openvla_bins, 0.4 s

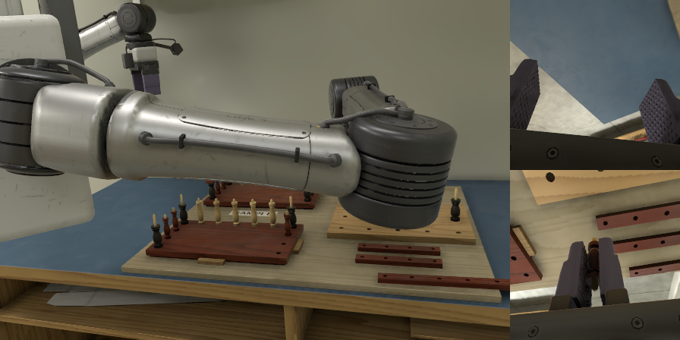R 179 49 803, 9 96 26, 95 -1 -31, 11. L -277 -207 1171, 8 96 26, 46 20 -86, 94. Base. Camera 379, -8 -96 -26

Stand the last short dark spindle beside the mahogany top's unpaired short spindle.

53 136 130 128 128 128 1 128 128 128 128 128 128 255 128 128 128
